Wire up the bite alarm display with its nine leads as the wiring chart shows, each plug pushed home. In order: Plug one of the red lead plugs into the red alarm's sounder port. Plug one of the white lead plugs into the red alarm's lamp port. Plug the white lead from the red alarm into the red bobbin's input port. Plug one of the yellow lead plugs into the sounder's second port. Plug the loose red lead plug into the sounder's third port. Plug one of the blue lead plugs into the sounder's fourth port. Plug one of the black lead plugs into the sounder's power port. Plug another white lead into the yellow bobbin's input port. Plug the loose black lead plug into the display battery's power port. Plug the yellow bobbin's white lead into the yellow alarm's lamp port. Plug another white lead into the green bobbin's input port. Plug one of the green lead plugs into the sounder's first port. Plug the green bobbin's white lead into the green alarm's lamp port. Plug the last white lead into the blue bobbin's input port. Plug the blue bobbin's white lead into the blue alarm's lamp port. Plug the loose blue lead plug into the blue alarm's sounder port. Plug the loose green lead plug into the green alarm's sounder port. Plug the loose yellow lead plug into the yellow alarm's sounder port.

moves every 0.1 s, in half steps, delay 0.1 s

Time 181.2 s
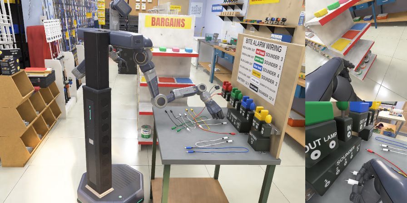C520 R621659631549587512524500403001t518535606i518557608m506544568r490541560l479540555e516633628 L443621776522597486447500415072t515512623i515394624m506456574r490460566l479461559e361617732

hold
hold
R499486502t501503499i501496498
R498472508502502501500t501506498i501494497m500500499
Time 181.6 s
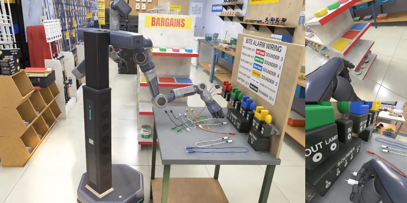C520 R621659631549587512524500403001t518535606i518557608m506544568r490541560l479540555e516633628 L444621776522597486447500415072t515512623i515394624m506456574r490460566l479461559e361617732

R498452514505504503500t501509496i502491495m500501498r499501498l500500498
R499434522508504502500m500500497
R498418528508504502500t501510496i502490495m500500497r500501497e541478502
R497412536510506502500t501509496i501491495m500500497l500501498e551472504
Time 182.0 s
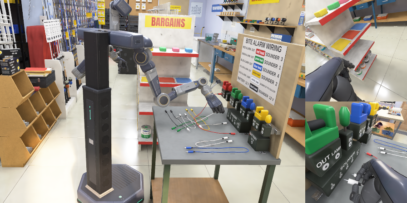C520 R621649635548586514521504402000t518535606i519557607m506544566r490542559l478540553e521631629 L444621776522597486447500415072t515512623i515394624m506456574r490460566l479461559e361617732

R494420546512506503500t501510495m500501498r500501498
R492436556514508504500t501512494i502489493
R488456569516510503500t502514493i503487492m500501499
R482478580517510501500t502515491i503485490
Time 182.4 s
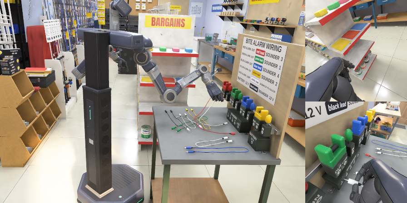C520 R620632645547586519516513402000t518535606i519556608m506545563r490543557l478541551e531625632 L444621776522597486447500415072t515512623i515394624m506456574r490460566l479461559e361617732

R489498585517510501500t502515492i503486491r500500499
R498514585516508503500t501510495i502490494m500500499l500501499
R507524576513506501500t501508496i502491495
R511526561511506501500i502491495e512488526
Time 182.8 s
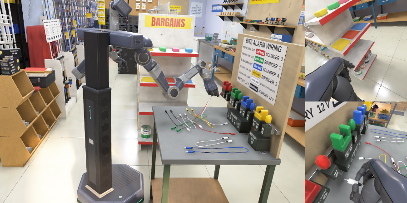C520 R618631664548584526509525404000t518536606i519557608m506545563r490543556l478542551e536622641 L443621776522597486447500415072t515512623i515394624m506456574r490460566l479461559e361617732

R514520542
R511514525504502500500t501510494i501489493
R504508511t501510495i501490494
Rt501509495i500491494
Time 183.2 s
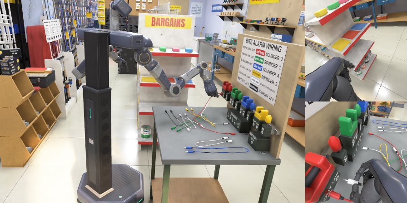C520 R621636675548583529505530405000t518535606i521557608m506545562r490543556l478542550e538620646 L444621776522597486447500415072t515512623i515394624m506456574r490460566l479461559e361617732

hold
hold
hold
hold
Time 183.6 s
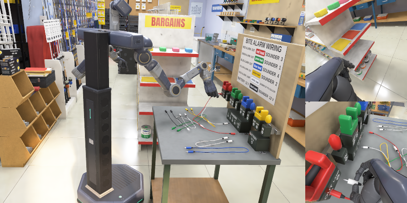C520 R621636675548582529505531405000t518535606i520556608m506545562r490543556l478542550e538620646 L443621776522597486447500415072t515512623i515394624m506456574r490460566l479461559e361617732

hold
hold
hold
hold
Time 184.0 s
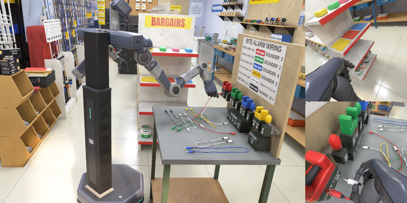C520 R621636675548582529505531405000t518535606i520557608m506545562r490543556l478542550e538620646 L443621776522597486447500415072t515512623i515394624m506456574r490460566l479461559e361617732

hold
R501498498501502503500
R503498499499502506500
R504498500498504508500
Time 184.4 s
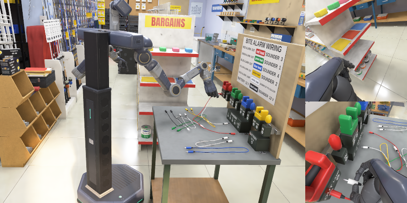C520 R621636675548583529505531405000t518535606i520557608m506545562r490543556l478542550e538619646 L443621776522597486447500415072t515512623i515394624m506456574r490460566l479461559e361617732

R506498501499506511500
R506498501499506511500
R504498500499504511500t503509496i500491495m500500501
R504498500500504509500
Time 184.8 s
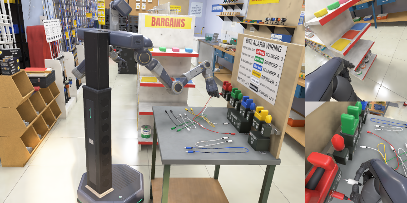C520 R623636675543586527499530405000t518535606i520557608m506545562r490543556l478542550e542615649 L444621776522597486447500415072t515512623i515394624m506456574r490460566l479461559e361617732

R506496501499504506500
R507498499
R507498499
R507498499
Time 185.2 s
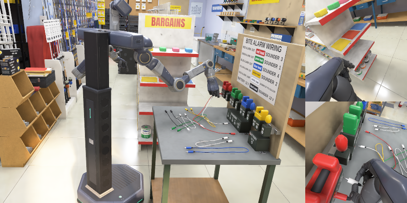C520 R624636675539589526495530405000t519536606i519556608m506545563r490543556l478542550e544612650 L444621776522597486447500415072t515512623i515394624m506456574r490460566l479461559e361617732

R507498499
R506498501t501509495
R507498499t501511494i502489493
Rt502513493i503487492
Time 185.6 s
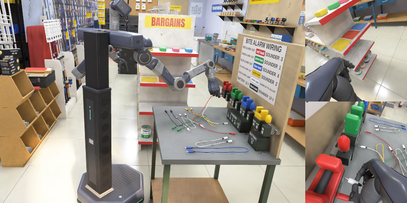C520 R625636676539589525495530405000t519536606i519557608m506545563r490543556l478542550e545611651 L443621776522597486447500415072t515512623i515394624m506456574r490460566l479461559e361617732

R505500498t502515492i503485491
Rt503517491i504484489
Rt503518489i504482487
hold
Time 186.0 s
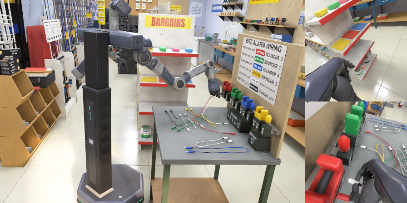C520 R625636676539589525495530405000t518536606i518557608m506545563r490543556l478542550e545611651 L443621776522597486447500415072t515512623i515394624m506456574r490460566l479461559e361617732

hold
hold
R501498498
R495498497
R488500497
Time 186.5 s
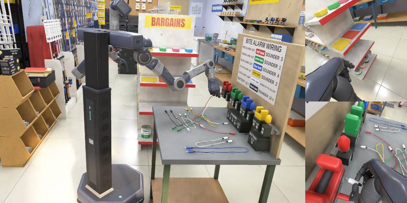C520 R625636676539588526495530405000t519536606i519557608m506545563r490543556l478542550e545611651 L443621776522597486447500415072t515512623i515394624m506456574r490460566l479461559e361617732

R479500497t503517490i504483488
R479498497t502512494i503487492m500500499r500501499
R486498498t501508497i502491495
R492498498
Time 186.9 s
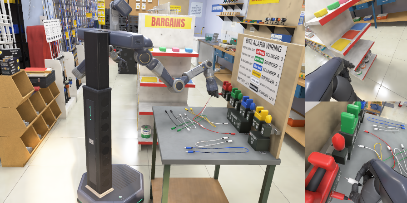C520 R622636675539588526495530405000t519536606i518556608m506545562r490543555l478542550e543613650 L444621776522597486447500415072t515512623i515394624m506456574r490460566l479461559e361617732

Rt501508496
hold
hold
hold
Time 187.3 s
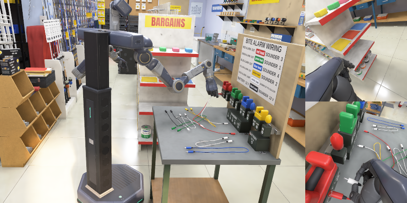C520 R621636675539589526495530405000t519536606i519557608m506545562r490544555l478542550e543614650 L444621776522597486447500415072t515512623i515394624m506456574r490460566l479461559e361617732

hold
R501498498502496501500
R504498497502492501500
R508498497500488500500
R508500497500488500500
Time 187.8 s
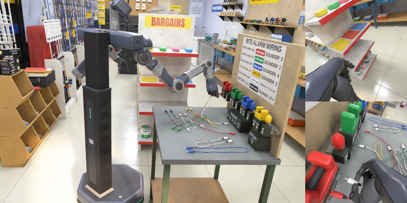C520 R622636675538588527498530405000t519536606i519557608m506545562r490544555l478542550e543614649 L443621776522597486447500415072t515512623i515394624m506456574r490460566l479461559e361617732

R508500497500492500500
R509498500500496500500
R509498500500498500500
R509498500
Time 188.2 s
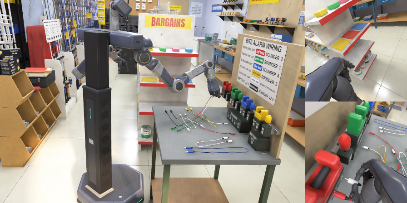C520 R624636675536589529504530405000t519536606i519557608m506545562r490544555l478542550e543613649 L443621776522597486447500415072t515512623i515394624m506456574r490460566l479461559e361617732

R506498501
R504498500
hold
Rt501510495i501489493m500500501r500500501
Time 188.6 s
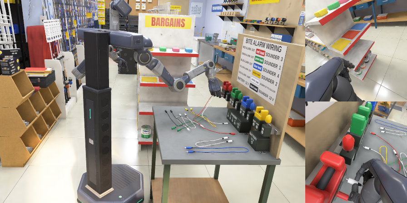C520 R626636676535589530504530405000t519536606i519557608m506545562r490544555l478542550e544612649 L443621776522597486447500415072t515512623i515394624m506456574r490460566l479461559e361617732

Rt502512493i502487491
Rt502511494i503488492
Rt502513493i503487491
R505500498500502500500t502515492i503485490
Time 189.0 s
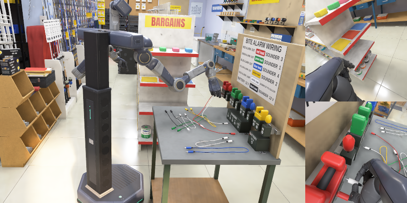C520 R626636676536589530504530405000t518536606i518556608m506545563r490544556l478542550e544612649 L443621776522597486447500415072t515512623i515394624m506456574r490460566l479461559e361617732

R510498498499504502500t502517490i504483488
R514496498501506503500t503518489i504482487
R516498499
R516498499500504500500
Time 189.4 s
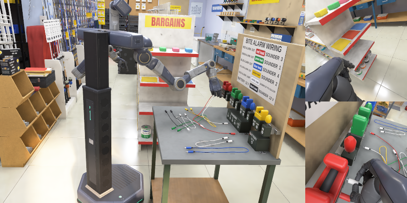C520 R627636676535589529501530405000t518536606i519557608m506545563r490544556l478542550e546610650 L443621776522597486447500415072t515512623i515394624m506456574r490460566l479461559e361617732

R514498498
R514498498
R516498499
R516498499
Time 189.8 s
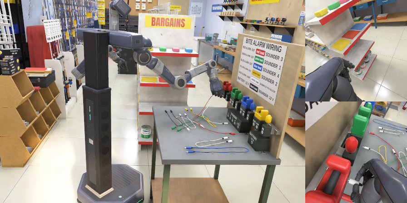C520 R628636676535589528500530405000t517536606i518557608m506545563r490544556l478542550e547608651 L443621776522596486447500415072t515512623i515394624m506456574r490460566l479461559e361617732

R514498498
R512498497
R512498497
R514498498
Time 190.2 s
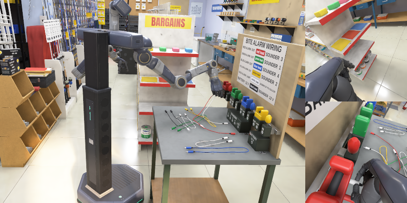C520 R629636676535589528500530405000t516536606i518557608m506545563r490544556l478542550e547607652 L443621776522597486447500415072t515512623i515394624m506456574r490460566l479461559e361617732

R517496497
R517496497
R517496497t504518489
hold
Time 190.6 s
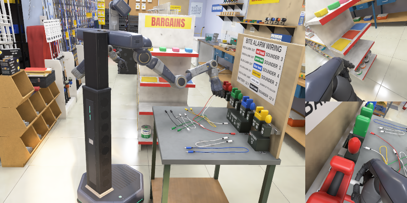C520 R629636676535590528500530405000t515536606i518557608m506545563r490544556l478542550e548607652 L443621776522596486447500415072t515512623i515394624m506456574r490460566l479461559e361617732

hold
R506498496
R497498496
hold
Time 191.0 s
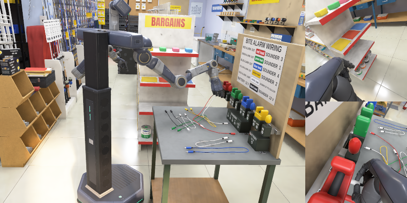C520 R630636676535589528500530405000t514537605i518557609m506545563r490544556l478542550e547607652 L443621776522597486447500415072t515512623i515394624m506456574r490460566l479461559e361617732

R497500496
hold
hold
R499498497t504514492i503485490m500500499r500500499
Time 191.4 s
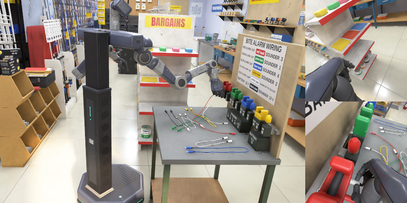C520 R630636676536589528500530405000t515537606i519557609m506545563r490544556l478542550e547608651 L444621776522597486447500415072t515512623i515394624m506456574r490460566l479461559e361617732

Rt503510495i502489493
Rt502505498i501494497
Rt499500500i501500500m500500501r500500501
Rt500499500i500501500m500500501
R501500498t500497501i500503500
Rt500496500i499504500
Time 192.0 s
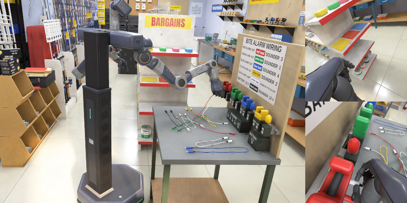C520 R629636676536589528500530405002t515535606i519558609m506545563r490544556l478542550e547608651 L443621776522597486447500415072t515512623i515394624m506456574r490460566l479461559e361617732

Rt501495500i499506499m500499503r500499502l500499501
Rt501495499m500499507r500498503l501498505
Rt502499500m500498507r500496505l500498503
Rm500499507r500498505l501498505
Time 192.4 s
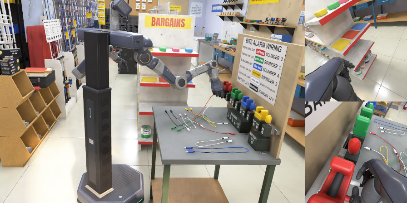C520 R630636676535589528500530405010t516529606i518564608m506544568r490542559l478541553e547608651 L444621776522597486447500415072t515512623i515394624m506456574r490460566l479461559e361617732

Rl500500503
Ri500499500m500501503r500501503l500500503
Rr500500502l500500502
R496496498m500500501r500500502
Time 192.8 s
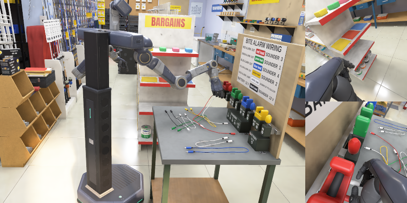C520 R630636676535589528500530405009t517530606i518564608m506543573r490541563l478540557e547608651 L444621776522597486447500415072t515512623i515394624m506456574r490460566l479461559e361617732

R494492499m500500501r500500502l501500501
R490486498l501500501
R482478496
R473472487498500499500l500499501
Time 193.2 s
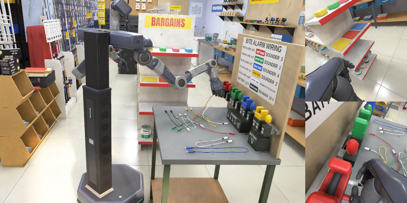C520 R628634676535589528500530405008t517531606i518564608m506543574r490541566l479540559e547608651 L444621776522597486447500415072t515512623i515394624m506456574r490460566l479461559e361617732

R467468471496498498500e492514474
R468474450493498497500
R477484427489498495500
R484492411487496494500
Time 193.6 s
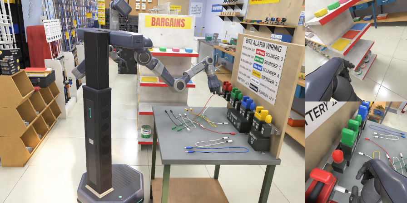C520 R622628667537589525502526403008t517531606i518564608m506543574r490541566l479539559e545612646 L443621776522597486447500415072t515512623i515394624m506456574r490460566l479461559e361617732

R489498400485496493500
R491504396485496491500
R491508396485496491500
R492518404486496491500e461530451
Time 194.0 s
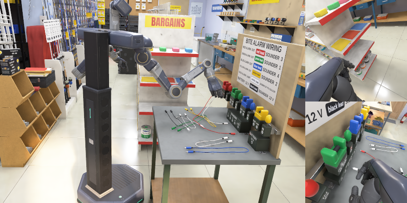C520 R620628645542589516506515401008t517531606i518564608m506543574r490541566l479539559e538619635 L444621776522597486447500415072t515512623i515394624m506456574r490460566l479461559e361617732

R493534415488496492500
R495554429488496492500
R496574443490498493500
R495580454492498494500
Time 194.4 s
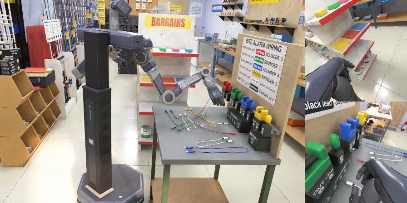C520 R619636629546588510510507401008t517531606i518564608m506543574r490541566l479539559e528626626 L443621776522597486447500415072t515512623i515394624m506456574r490460566l479461559e361617732

R495576464494498495500
R495560473495498496500
R498542481497500496500
R499524488496500498500
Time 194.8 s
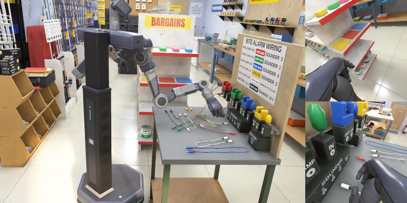C520 R619653620549587507512501401008t517531606i518564608m506543574r490541566l479539559e518632626 L444621776522597486447500415072t515512623i515394624m506456574r490460566l479461559e361617732

R497508496498500499500
Re501498494
R498498499
hold
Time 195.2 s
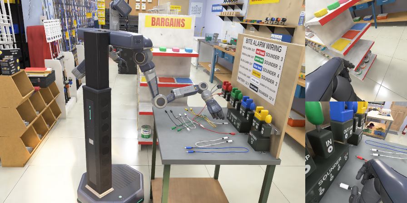C520 R619655619550587506511500401008t517531606i518564608m506543574r490541566l479539559e516632625 L444621776522597486447500415072t515512623i515394624m506456574r490460566l479461559e361617732

hold
R507508499
R517520501
R526532501
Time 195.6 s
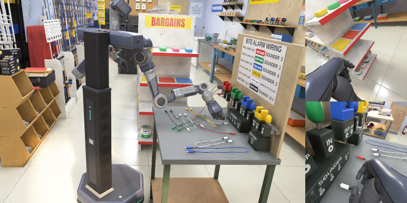C520 R620657619550587505511500401008t517531606i518564608m506543574r490541566l479539559e517632625 L443621776522597486447500415072t515512623i515394624m506456574r490460566l479461559e361617732

R530540503
R522534501
R509526500
R503518499
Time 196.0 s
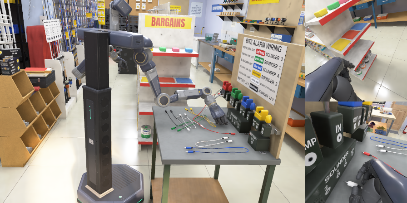C520 R625665620549587506511500401008t517531606i518564608m506543574r490541566l479539559e520630626 L444621776522597486447500415072t515512623i515394624m506456574r490460566l479461559e361617732

R498512499
hold
R498502499
Rt500504500i500496500
Rt500505500i500495500
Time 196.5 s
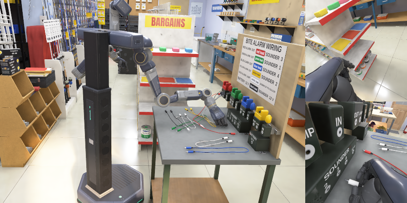C520 R626667620550587506511500401008t517531606i518564608m506543574r490541566l479539559e521630626 L443621776522597486447500415072t515512623i515394624m506456574r490460566l479461559e361617732

hold
Ri501495500
Rt500499500i500499500
Rt500499499i500498499m500500499r500500499
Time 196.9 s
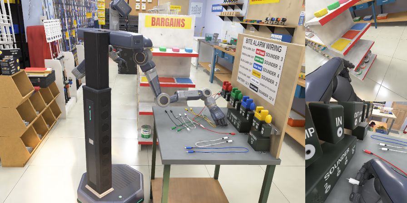C520 R626667620550587506511500401002t518535606i518559608m506543574r490541566l479539559e521630626 L443621776522597486447500415072t515512623i515394624m506456574r490460566l479461559e361617732

Rt500501499i500497498m500500497r500500497l501500498
Rt500501499
R498498499t500503499i500497499m500500497r500500497l501501497
R498494499t500503499i500497499m500500497r500500497l501500497
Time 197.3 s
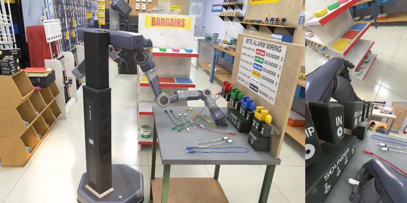C520 R626667620550587506511500401002t518534606i518557607m506544572r490541564l479539558e521630626 L444621776522597486447500415072t515512623i515394624m506456574r490460566l479461559e361617732

R498486499t500502500i500498500m500500497
R498476499m500500497r499501498l500501498
R499470497
R499468497
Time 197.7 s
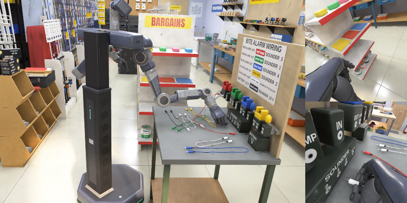C520 R625665620549587506512500401001t517534606i518557608m507544569r491540561l480539555e521630626 L444621776522597486447500415072t515512623i515394624m506456574r490460566l479461559e361617732

R500468500t500503499i500497499
R498480499
hold
hold
